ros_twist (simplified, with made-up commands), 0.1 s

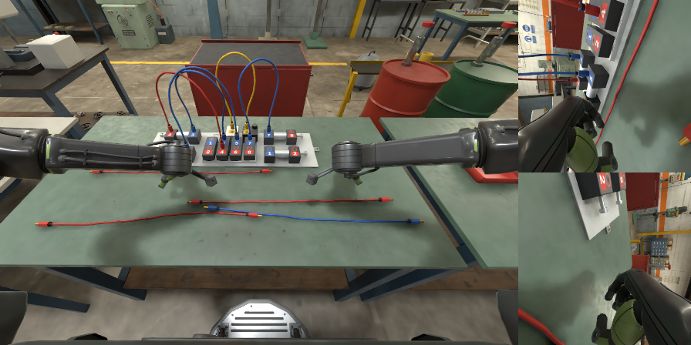R 506 -307 52, -7 -65 -76, 99 3 -11, 12, tips 17 28 106, 17 66 108, 6 43 74, -10 40 66, -21 39 60. L 492 307 50, -9 64 -76, -99 -2 10, 13, tips 17 -27 106, 17 -67 108, 6 -43 74, -10 -40 66, -21 -39 60. Base. Head 0 49. Camera 106 7 527, 66 0 -76, 0 -100 0

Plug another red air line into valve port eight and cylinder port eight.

right_twist: {linear: {x: -0.007, y: -0.013, z: -0.001}, angular: {x: 0.00, y: 0.00, z: 0.00}}
right_gripper: {position: 0.012}
right_thumb: {thumb_x: 0.000, thumb_y: 0.000, thumb_z: 0.000}
right_index: {index_x: 0.000, index_y: 0.000, index_z: 0.000}
right_middle: {middle_x: 0.000, middle_y: 0.000, middle_z: 0.000}
right_ring: {ring_x: 0.000, ring_y: 0.000, ring_z: 0.000}
right_little: {little_x: 0.000, little_y: 0.000, little_z: 0.000}
left_twist: {linear: {x: -0.006, y: -0.013, z: 0.008}, angular: {x: 0.00, y: 0.00, z: 0.00}}
left_gripper: {position: 0.012}
left_thumb: {thumb_x: 0.000, thumb_y: 0.000, thumb_z: 0.000}
left_index: {index_x: 0.000, index_y: 0.000, index_z: 0.000}
left_middle: {middle_x: 0.000, middle_y: 0.000, middle_z: 0.000}
left_ring: {ring_x: 0.000, ring_y: 0.000, ring_z: 0.000}
left_little: {little_x: 0.000, little_y: 0.000, little_z: 0.000}
cmd_vel: {linear: {x: -0.114, y: -0.177}, angular: {z: 0.00}}
head: {pan: 0.00, tilt: 0.00}
